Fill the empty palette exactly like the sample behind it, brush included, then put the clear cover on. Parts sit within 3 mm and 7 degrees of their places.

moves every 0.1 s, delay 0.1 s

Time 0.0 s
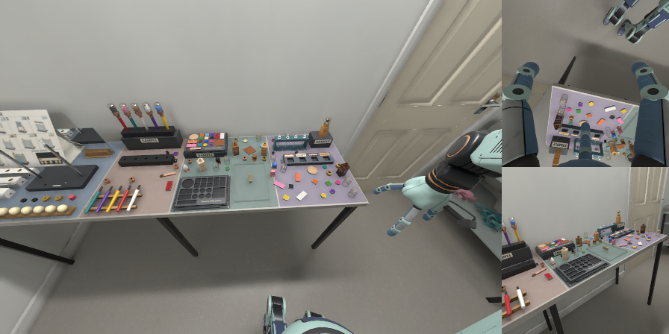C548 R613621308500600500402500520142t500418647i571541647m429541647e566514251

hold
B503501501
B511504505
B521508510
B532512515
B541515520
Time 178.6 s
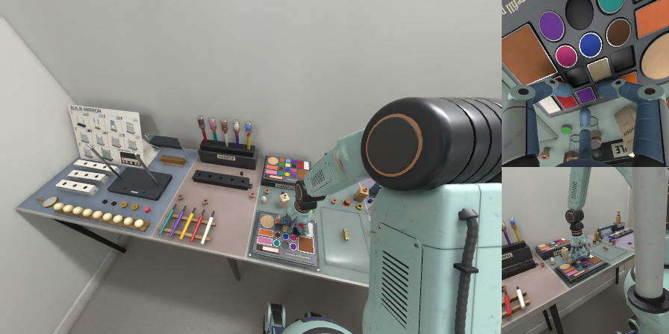C549 R545673322500600500457500590041t500471633i525514632m475514632e549532285

R520477494500503500500
R535478490500505500500
R545484487500506500500
R550490486499507500500
R550495486499507500500
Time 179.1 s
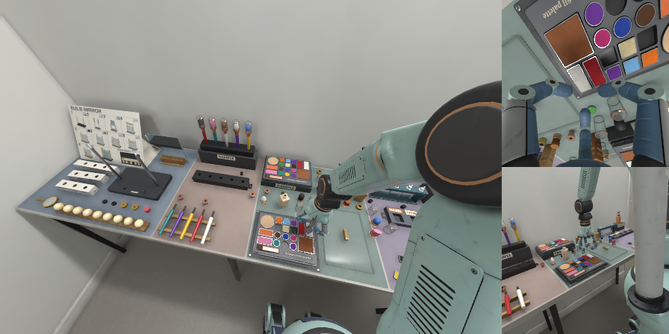C548 R561662317500600501464499593041t500471633i525514632m475514632e556525275

R551497486500507499500
R551499485500508499500
R551500485500509499500
R552500486500509499500
R552500486499509499500
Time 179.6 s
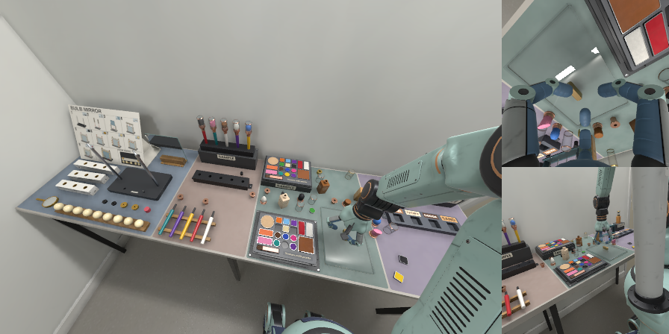C548 R590661309500600501479499598041t500471633i525514632m475514632e568523270

R551500485499509500500
R551500485500509499500
R551501486500509499500
R551501486500509499500
R551500486500509499500
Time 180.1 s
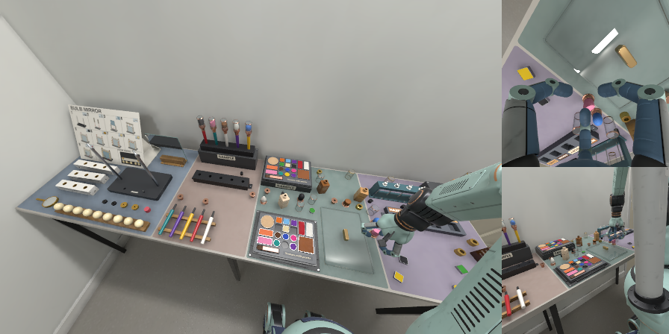C548 R618661300499600500496500600041t500471633i525514632m475514632e582526267

R551500486500509499500
R552501485499509499500
R551500485499509500500
R551500486500509500500
R551501486500509499500
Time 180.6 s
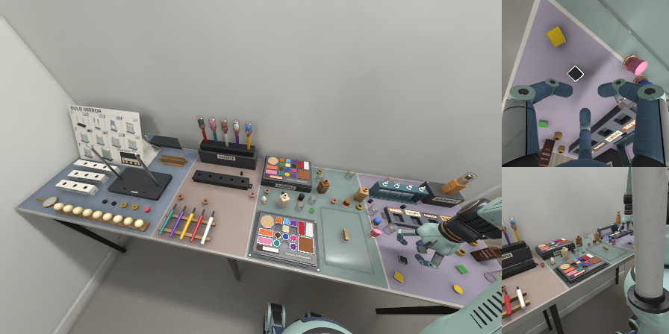C549 R646661291499600500513500599041t500471633i525514632m475514632e596532264

R551501486500508499500
R551501485500508499500
R551503485500508499500
R551505486500507499500
R549508486500506499500
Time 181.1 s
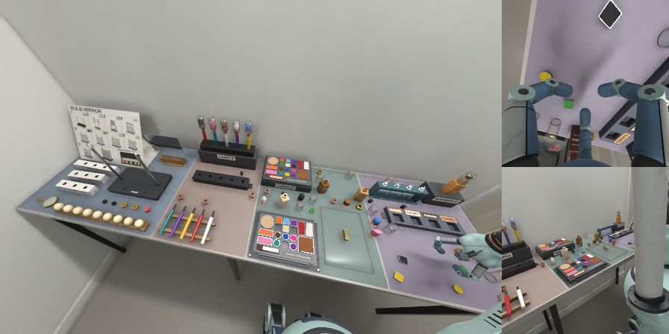C548 R674662283499600500528500596041t500471633i525514632m475514632e611542259

R545511487500506499500
R530515492500504499500
R515517496500502499500
R506511499
hold
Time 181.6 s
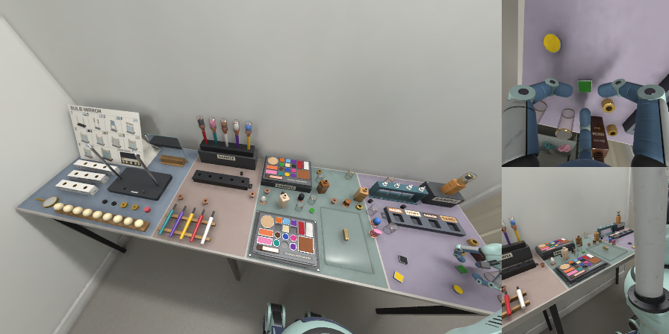C548 R691669278500600500535500594041t500471633i525514632m475514632e623556256

hold
R499500500
R499502500
R499509500
R499517499
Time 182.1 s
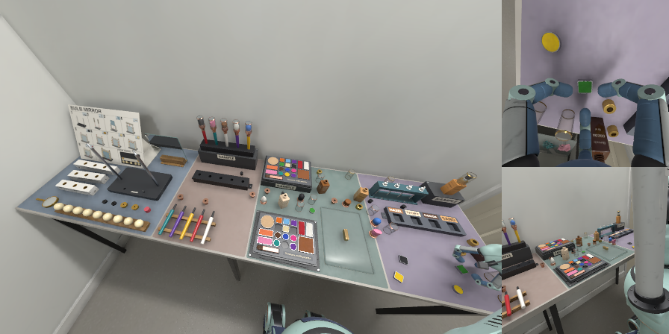C548 R691670278500600500535500594041t500471633i525514632m475514632e624556256

R499519499
R499516500
R500509500
hold
hold
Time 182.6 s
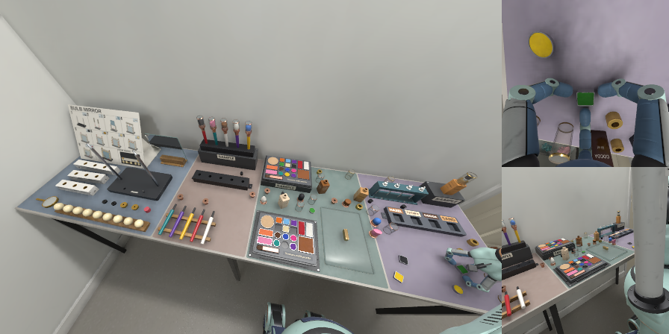C548 R691677277500600500535500594041t500471633i525514632m475514632e626561257

hold
Rt500512500i490495501m510495501
hold
Rt500502500i497499500m502499500
Rt500500498i498498497m501499497
Rt500501497i497497496m503498496
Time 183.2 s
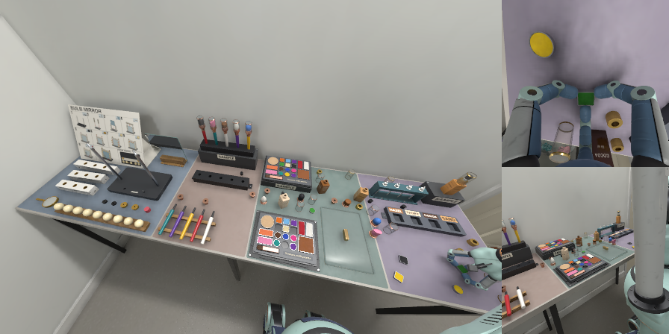C548 R691677277500600500535500594029t500478633i520512634m481511633e626561257

Rt500503498i496497497
Rt500503499i497498499
hold
hold
hold
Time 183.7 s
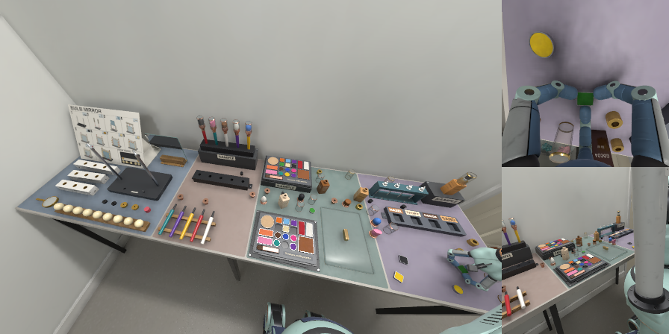C548 R691677277500600500535500594027t500479632i519511632m482511631e626561257

R500496500
R499487500
R493478502
R481472505500501500500
R468472508500502500500
R457479510500503501500
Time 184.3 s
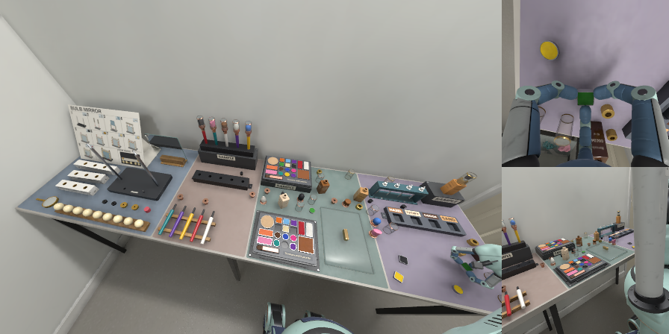C548 R687669279501600500536499593027t500479632i519511632m482511631e621553257

R451486511500503501500
R449492511499503501500
R450495511499503501500
R449497512500503501500
R450499512500503500500
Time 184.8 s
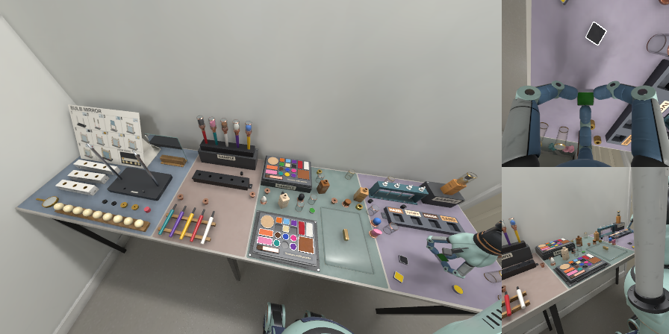C548 R661661285500600500541500591027t500479632i519511632m482511631e605537260

R449500512500503500500
R449500512500504501500
R450499511500504501500
R449499511500503501500
R450500512500503501500
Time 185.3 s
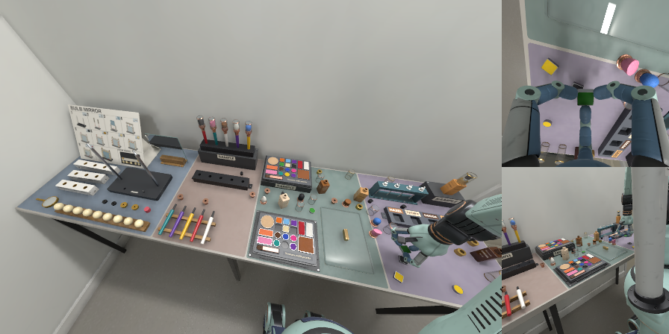C548 R633661292501600500547500588027t500479632i519511632m482511631e590528264

R450500512500504501500
R450500512500504501500
R449500511500504501500
R448500511500504501500
R449500512500503500500
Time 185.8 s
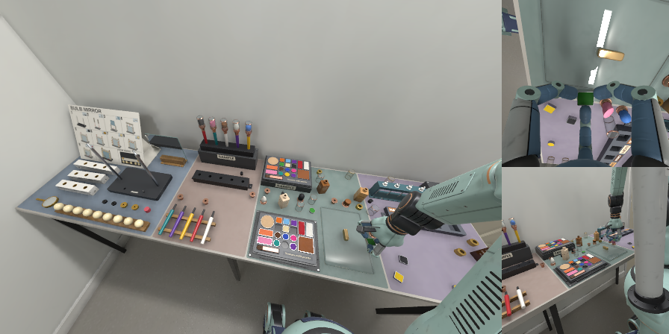C548 R605661299500600500553500585027t500479632i519511632m482511631e576523266

R450500512500503501500
R450500512501504501500
R449500512501504501500
R449500512500503501500
R449500512500503501500
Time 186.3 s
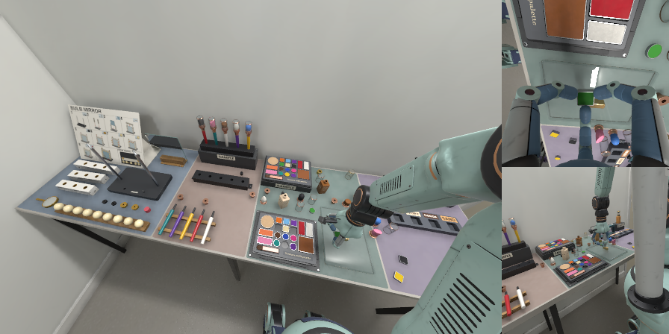C548 R577661306501600500559499581027t500479632i519511632m482511631e563521269

R450500512500503501500
R449501512500503501500
R449503513500503501500
R450504513500503501500
R452507512500503501500
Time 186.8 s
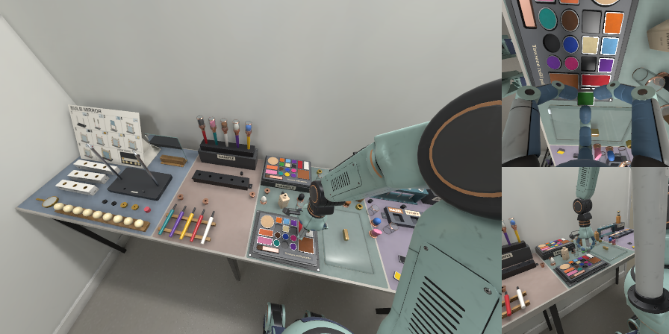C548 R549662313501600500564500577027t500479632i519511632m482511631e551522272

R453512511
R464515509500502500500
R480518505m502499500
R492515502
R498508501501500501500
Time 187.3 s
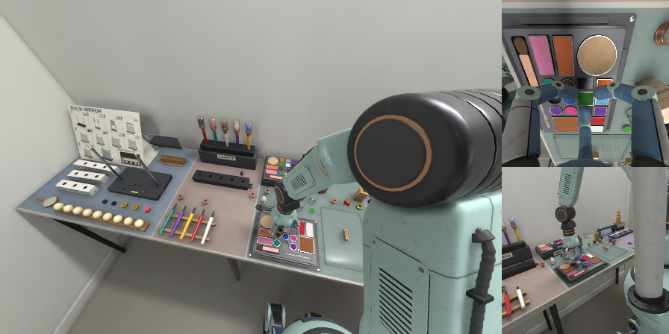C549 R528668318501600499567500574027t500479632i519511632m482511631e540529280

hold
hold
R500503500500499500500
R500506500500498500500
R500507500
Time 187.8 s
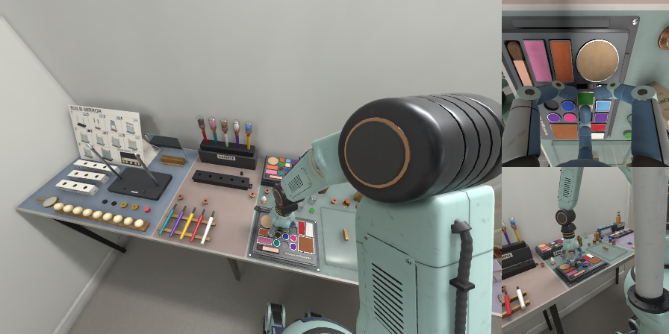C548 R527671318500600500567500575027t500479632i519511632m482511632e539530282

R500507500
hold
hold
Ri497499498m501499500
Rt500502499m500499500
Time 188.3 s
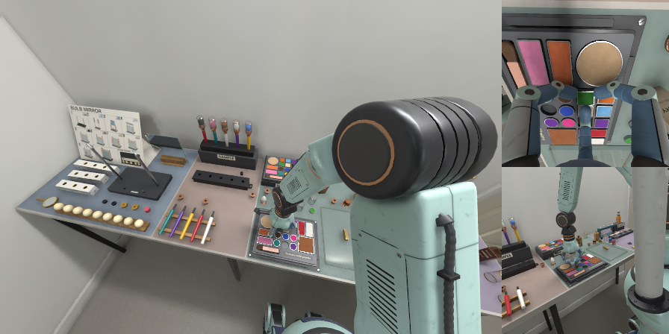C548 R527674318500600500566500575027t500479632i519511632m482511632e539532284

Rt500501499i498500499
Ri499500500m501500500
Rt500499500i501500500m499501500
Rt500497500i503501500m497502500
Rt500494501i505502500m495503500
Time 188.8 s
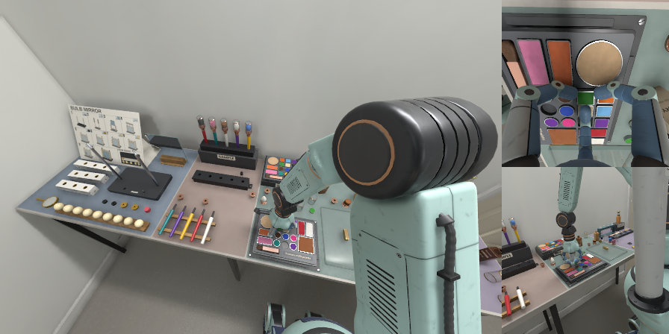C548 R527674318500600500566500575027t500479632i519511632m482511632e539532284

Rt500494500i505503500m495503500
hold
Rt500498500m497501501
hold
hold
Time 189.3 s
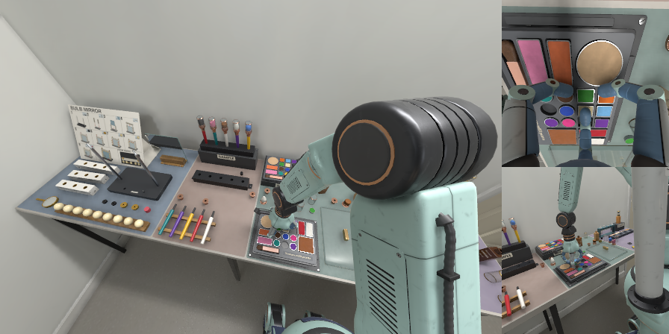C548 R527674318500600500566500575041t500472632i525514632m475514632e539532284

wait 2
R500498500
R502489500
R506481498500499500500
R521478494500498500500
R536479491500498500500
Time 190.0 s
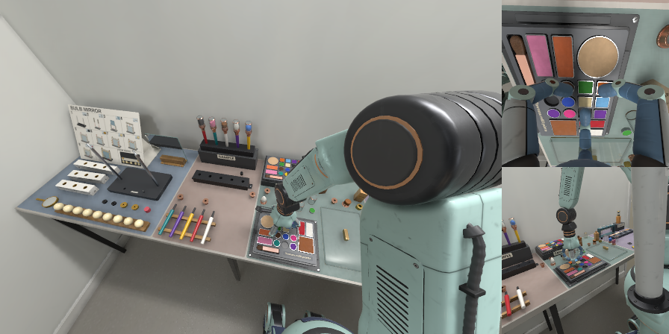C548 R529668318500600500565499576041t500471633i525514632m475514633e540529281

R546484489500497500500
R551490487499497500500
R553494486499497500500
R552497487500496499500
R553498487500496499500
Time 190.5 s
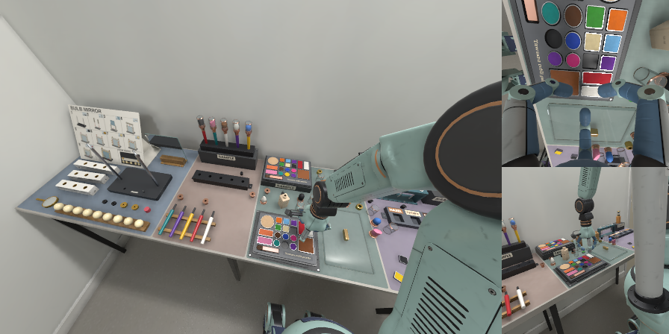C548 R556661311499600500560500580041t500472633i525514632m475514633e553522271

R553500486499496499500
R553500487500496499500
R552500488500496499500
R553500487500496499500
R553501487500496499500
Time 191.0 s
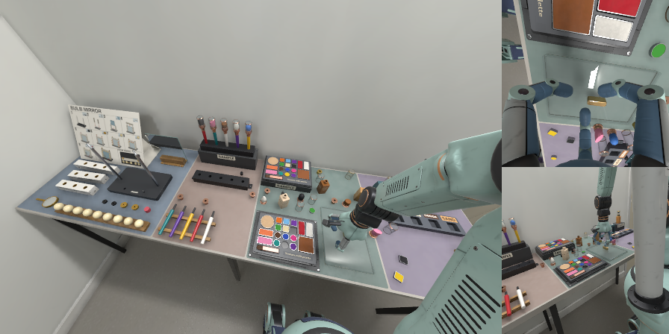C548 R585661303499600500554500584041t500472633i525514632m475514633e566521267

R552501487499496499500
R553501487499496499500
R553501487500496499500
R553502487500496499500
R553503488500496499500
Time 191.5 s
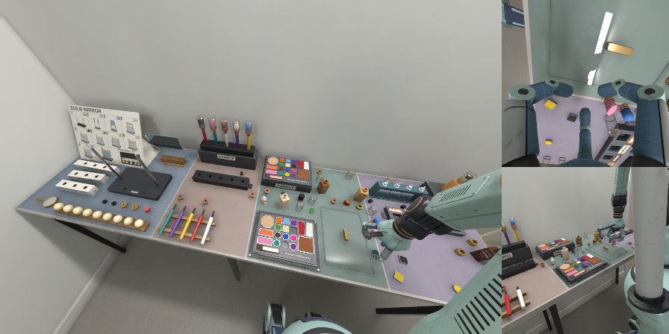C548 R614661295499600501547500588041t500472633i525514632m475514633e579524265

R552505487499497500500
R550508487499497499500
R546511489500497499500
R532516492
R517518496
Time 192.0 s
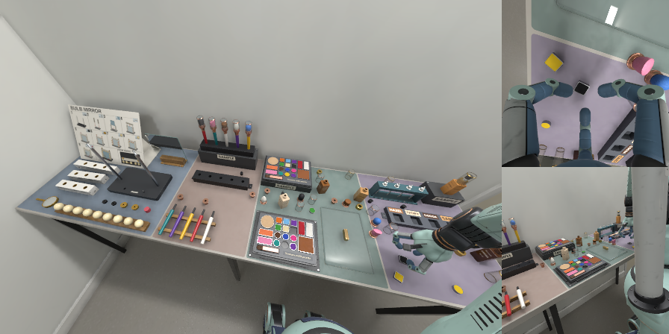C548 R640665288499600500542500591041t500472633i525514632m475514633e595531263

R506511499
hold
R499500500
hold
R500502500
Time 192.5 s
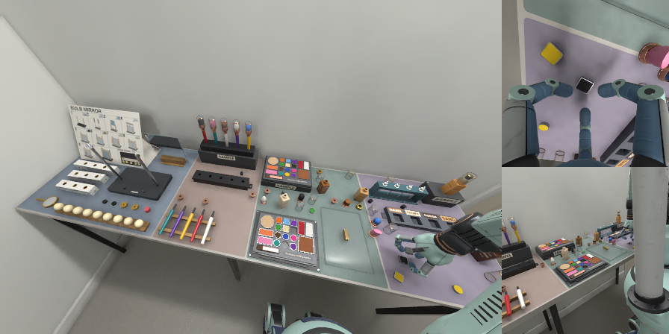C548 R643669287500600500542500591041t500472633i525514632m475514633e600535264

R499510500500499500500
R499517500500498500500
R500519500
R500516500
R500509500
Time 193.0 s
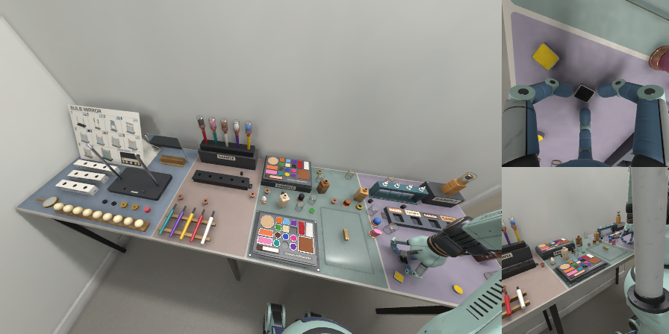C549 R643676287500600500540500592041t500472633i525514632m475514633e603539266

hold
hold
Rt500507500i495497500m505497500
Rt500512500i490494500m511494500
Rt500505500i495497500m505497500
Rt500501499i498499499m503499498
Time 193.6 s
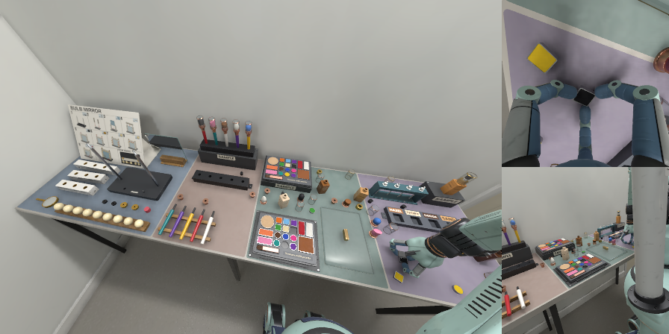C548 R643678287500600500540500592027t500480633i519511633m481511633e604540267

Rt500501498i497499497m503499497
hold
Rt500502499i496498498m504498498
hold
R500499500
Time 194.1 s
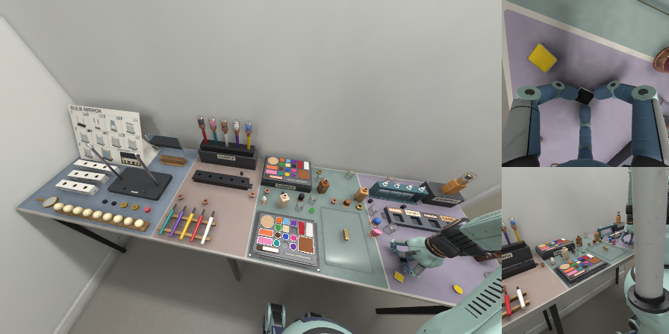C548 R643678287500600500540500592027t500479631i519511632m481511632e604540267

R499491500
R497481500
R485473503500499500500
R472471508500498500500
R460475511500498500500
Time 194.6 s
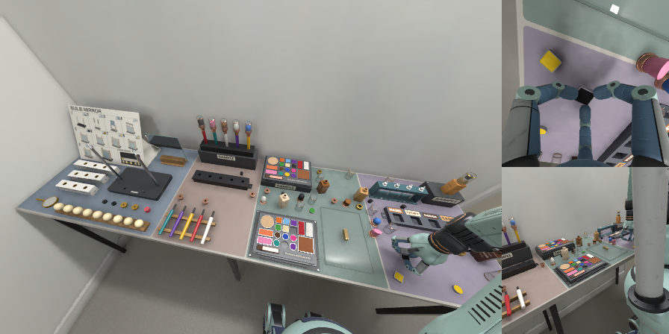C548 R638669288500600500539500592027t500479632i519511632m481510632e599534265

R452483513500497500500
R450491514500497501500
R450495514500497501500
R449497514500497501500
R448498514500497501500
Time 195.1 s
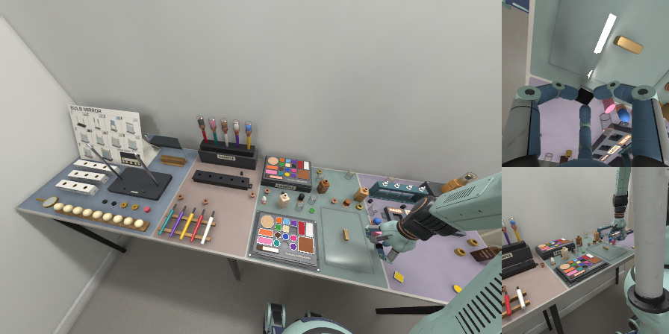C548 R612661296500600500534500594027t500479632i519511632m481510632e581525265

R447499514500497500500
R449500514500497500500
R449500514500496501500
R449500514500496501500
R447501514500497501500
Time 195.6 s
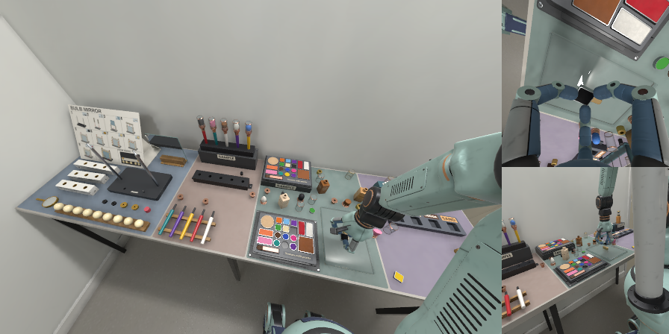C548 R583661304501600500528500596027t500479632i519511632m481510632e567521267

R447502514500497501500
R448504515500497501500
R449506515500497501500
R451509514
R456513513500498501500
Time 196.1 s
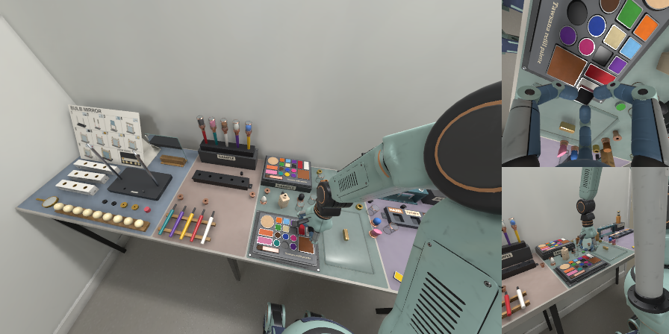C548 R555663312501600500523500597027t500479632i519511632m481510632e555523272

R469518508
R485519504501499501500
R496512502
R500504501
hold
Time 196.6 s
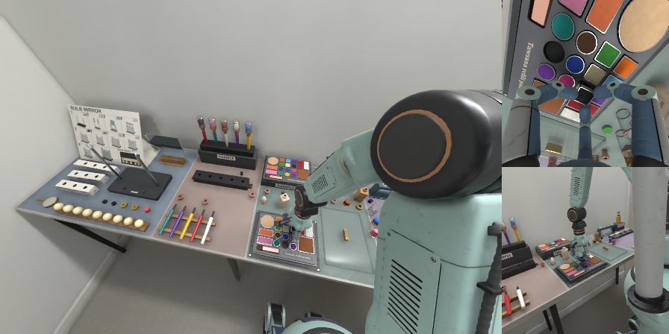C549 R543670316500600500521500598027t500479632i519511632m481510632e548528281

hold
R500503500
R500506499
R500508499
R501507500
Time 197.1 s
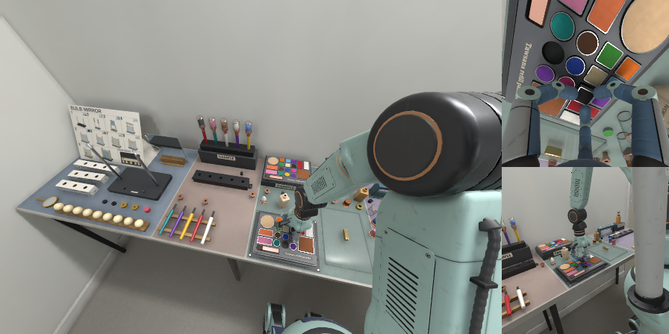C548 R543672315500600500521500598027t500479632i519511632m481510632e548529282

hold
R500501500
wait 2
Ri497499499m503499499
Rt500501500i499500500m501500500
Rt500499500i501501500m499501500
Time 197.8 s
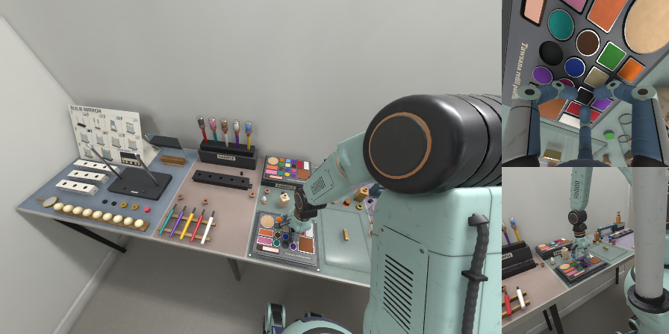C548 R543674315500600500521500598027t500479632i519511632m481510632e548531283

Rt500496500i503502500m497502500
Rt500495500i505502500m495502500
Rt500495500i504502500m496502500
hold
Rt500498501
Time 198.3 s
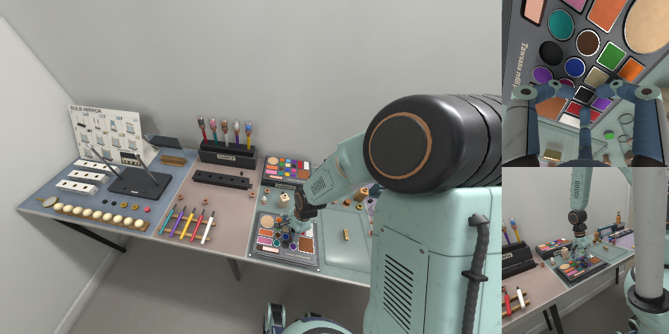C548 R543674315500600500521500598036t500475632i523513632m477513632e548531283

Ri500501501
R500499500
R500497500
R501490499
R505482498
R520477493
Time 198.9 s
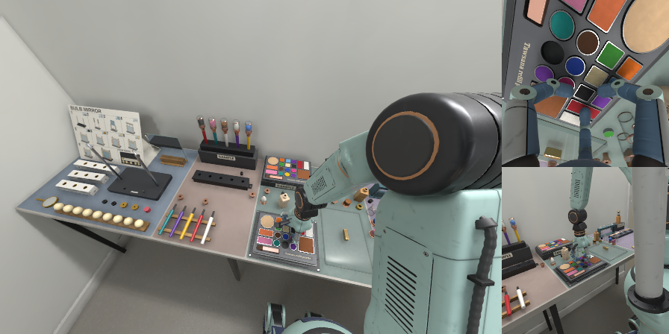C549 R544672315500600500521500598039t500473633i524514633m477513632e548529281

R535478487m500501501
R544484484
R548490482
R549495481
R550497481
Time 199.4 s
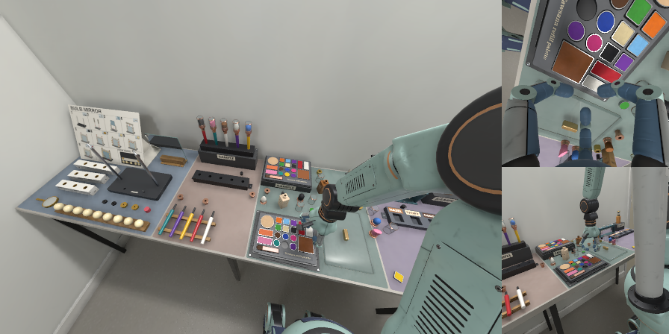C548 R562662308500600501521499598039t500473633i524514633m476514633e557521270

R550498481
R551499481
R550501482
R550501482
R551501481
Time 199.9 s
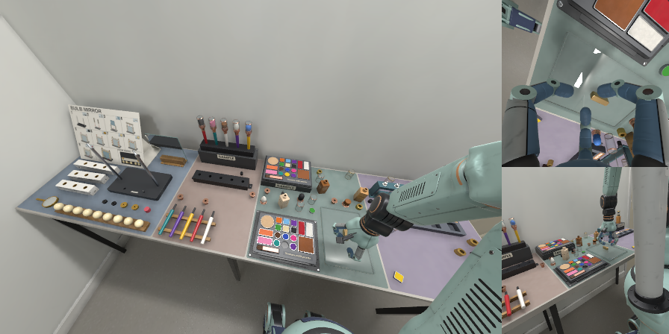C548 R589661297499600501521499598039t500473633i524514633m476514633e569520265

R551501481
R551501481
R551501481
R550500482
R550500482
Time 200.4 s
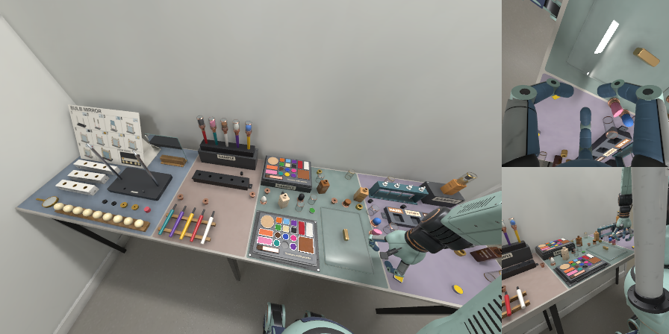C548 R617661286499600501521499598039t500473633i524514633m476514633e583523261

R551501481
R551501481
R550501482
R550502482
R549503482
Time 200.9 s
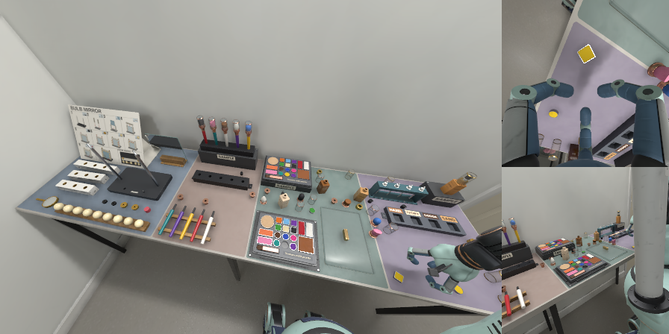C548 R645661275500600500521500598039t500473633i524514633m476514633e597529256

R549505481
R547508482
R544511484
R530515489
R515517494
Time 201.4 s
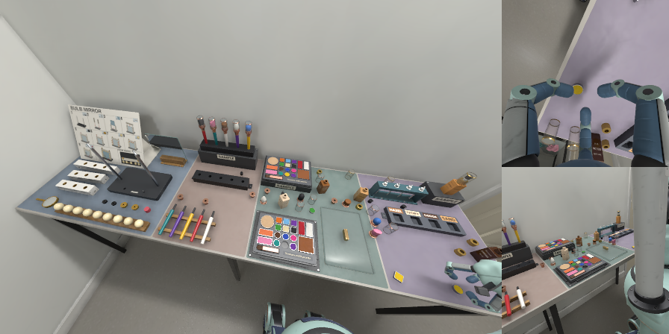C548 R671665265500600500521500598039t500473633i524514633m476514633e613539251

R505511499
hold
R499500500500500500500
hold
R500502500t500501499i499499499m501499499
